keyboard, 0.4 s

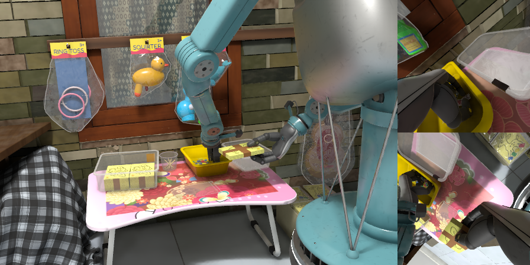R 140 412 1157, -98 1 -19, 1 100 0, 7, tips 15 35 124, 20 57 125, 4 57 125. L 42 544 1346, 10 99 1, 18 0 -98, 2, tips 18 -34 106, 18 -58 107, 6 -44 66. Camera 807, -1 29 96, 100 4 0

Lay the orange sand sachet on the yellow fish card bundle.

R> x7 L> r48 s2 i1 x2 thumb 0 -1 0 index 1 1 -1 middle 0 0 -1
